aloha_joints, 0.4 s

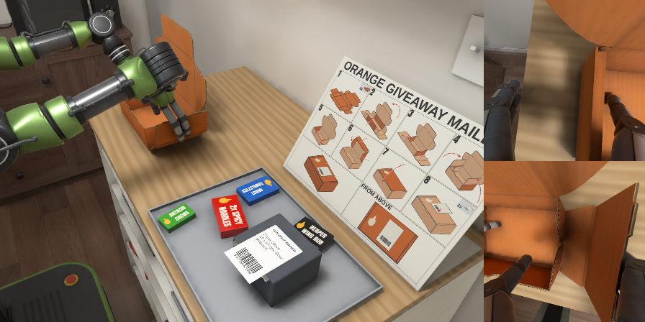R joints -3 4 100 50 -94 85, 520 -93 85, 23 18 -96, 20 -97 -14, 102, tips 0 -59 145, 12 59 147, -12 62 146. L joints 2 1 94 37 -78 76, 559 183 23, 40 8 -91, 0 -100 -9, 126, tips 0 75 145, 12 -74 147, -12 -74 146. Torso joints 731. Base. Camera 235 -916 624, 41 67 -62, 85 -52 1
[0.037, 0.020, 1.642, 0.651, -1.353, 1.318, 1.00, 0.000, 0.075, 0.145, 0.012, -0.074, 0.147, -0.012, -0.074, 0.146, -0.044, 0.063, 1.754, 0.868, -1.644, 1.482, 0.81, 0.000, -0.059, 0.145, 0.012, 0.059, 0.147, -0.012, 0.062, 0.146, 0.731, 0.000, 0.000, 0.000]

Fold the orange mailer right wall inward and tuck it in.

[0.004, 0.022, 1.618, 0.585, -1.329, 1.338, 1.00, 0.000, 0.072, 0.147, 0.012, -0.074, 0.147, -0.012, -0.074, 0.146, -0.114, 0.034, 1.810, 0.794, -1.641, 1.443, 0.80, 0.000, -0.059, 0.145, 0.012, 0.058, 0.147, -0.012, 0.059, 0.146, 0.730, 0.000, 0.000, 0.000]
